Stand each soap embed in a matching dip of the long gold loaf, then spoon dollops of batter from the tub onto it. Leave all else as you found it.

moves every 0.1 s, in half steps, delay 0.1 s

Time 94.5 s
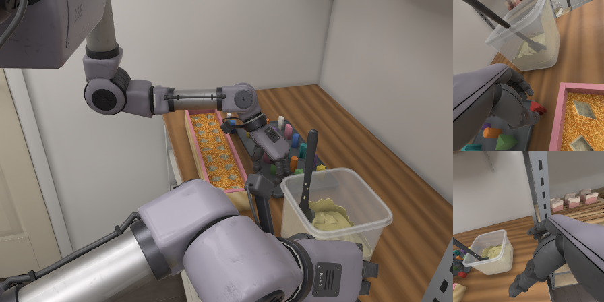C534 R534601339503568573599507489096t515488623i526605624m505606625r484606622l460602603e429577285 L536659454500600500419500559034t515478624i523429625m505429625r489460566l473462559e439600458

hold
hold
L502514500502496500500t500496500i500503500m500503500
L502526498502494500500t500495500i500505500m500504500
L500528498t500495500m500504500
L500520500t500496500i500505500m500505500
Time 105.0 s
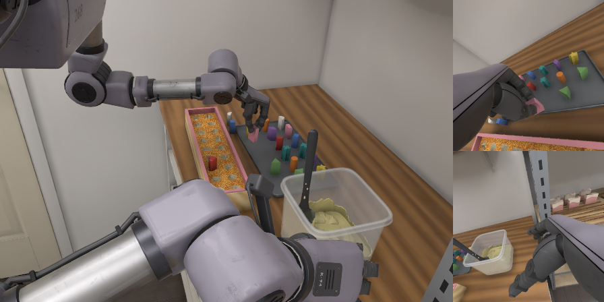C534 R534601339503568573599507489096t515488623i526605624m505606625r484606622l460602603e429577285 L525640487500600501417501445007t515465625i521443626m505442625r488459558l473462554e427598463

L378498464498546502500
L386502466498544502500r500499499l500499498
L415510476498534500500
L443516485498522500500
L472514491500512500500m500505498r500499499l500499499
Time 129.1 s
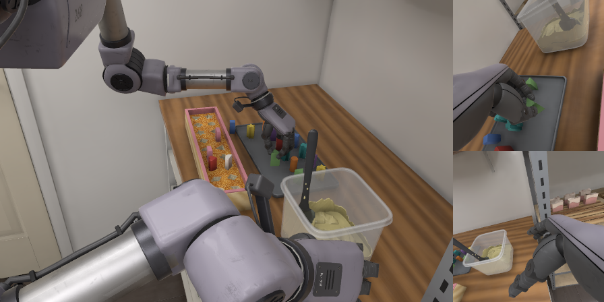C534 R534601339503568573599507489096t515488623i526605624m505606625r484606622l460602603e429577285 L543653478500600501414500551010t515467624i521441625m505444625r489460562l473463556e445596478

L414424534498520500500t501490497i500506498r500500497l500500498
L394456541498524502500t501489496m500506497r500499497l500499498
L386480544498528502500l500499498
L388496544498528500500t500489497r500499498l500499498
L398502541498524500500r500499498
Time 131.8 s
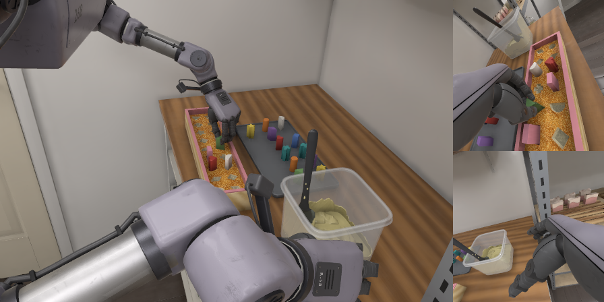C534 R534601339503568573599507489096t515488623i526605624m505606625r484606622l460602603e429577285 L505654493502600501437501577009t515467624i521442625m505445625r488458556l472461551e418569513

L500502500t500501500i500501500m500501500
Li500499500m500499500
hold
Lt500500499i500499500m500499500
Lt500501500i500499500m500498500
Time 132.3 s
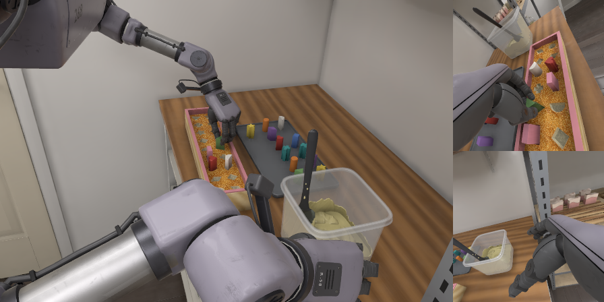C534 R534601339503568573599507489096t515488623i526605624m505606625r484606622l460602603e429577285 L505654493502600501437501577012t515469624i522440625m505443626r488458556l472461551e418569513

Lt500505500i501495500m500494500
Lt500508500i501490499m500486499r500502505l500501504
Lt500510500i501487499m500484499r500503506
Lt500509500i501490500m500488500r500501507l500501505
Lt500505501m500495501r500500505l500501505
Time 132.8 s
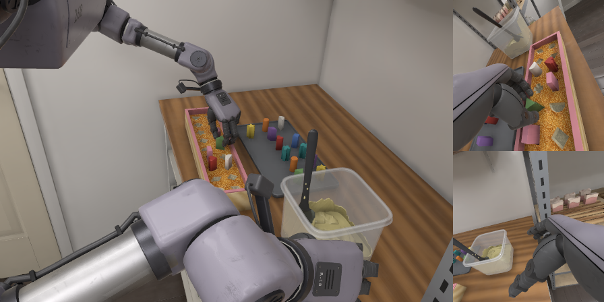C534 R534601339503568573599507489096t515488623i526605624m505606625r484606622l460602603e429577285 L505654493502600501437501577035t515478624i523428625m505428625r489460561l473462555e418569513

Li500499501
Lr500500502
Ll500500501
Lt500499499
hold
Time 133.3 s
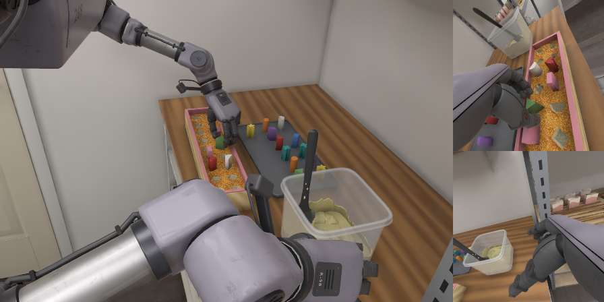C534 R534601339503568573599507489096t515488623i526605624m505606625r484606622l460602603e429577285 L505654493502600501437501577041t515482625i523426626m505426625r489460566l473462559e418569513

L500498500
L500496500
L506484500
L516466501500498500500
L542458502500492500500
L578468504500484502500
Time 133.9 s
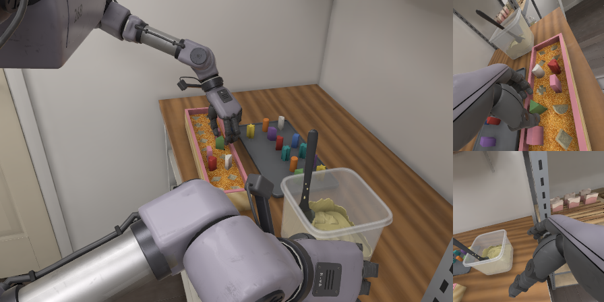C534 R534601339503568573599507489096t515488623i526605624m505606625r484606622l460602603e429577285 L506651493502600501436501577040t515481624i523426626m505425626r489460566l473462559e419567515

L610482503500476502500
L628492504500472502500
L630500506500472500500
L632502507500472500500
L620516506500474500500
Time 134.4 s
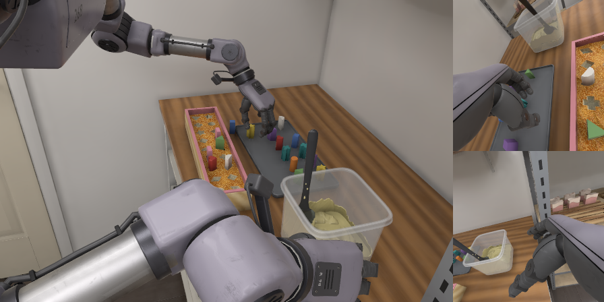C534 R534601339503568573599507489096t515488623i526605624m505606625r484606622l460602603e429578285 L533646494501600500422500563040t515481624i523426626m505425626r489460566l473462559e436583504

L598540503500478500500
L564556501500486500500
L530556499
L510540502502498500500
L500520500
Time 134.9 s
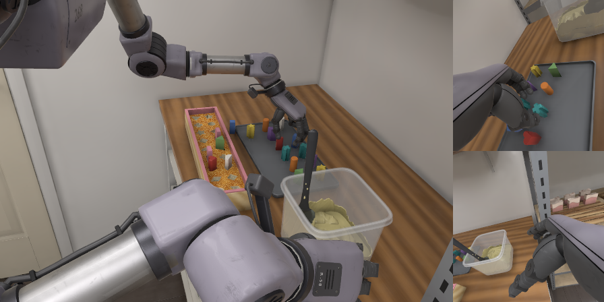C534 R534601339503568573599507489096t515488623i526605624m505606625r484606622l460602603e429578285 L554655495500600499413500550040t515481624i523426626m505425626r489460566l473462559e458591489

hold
hold
hold
L498512502t500497501i500504500m500504500
L498524502502502498500t500496501i499506500m500506500
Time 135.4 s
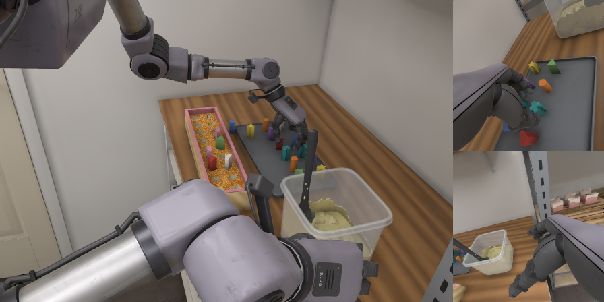C534 R534601339503568573599507489096t515488623i526605624m505606625r484606622l460602603e429577285 L554658495500600500413500550040t515481624i523426626m505426626r489460566l473462559e459591487

L498528502t500495500i499506500m500506500
L500520500t500494500i499506500m500506500
L500510500t500494500i499506500m500506500
Lt500495500i499506500m500506500
Lt500494500i499507500m500506500
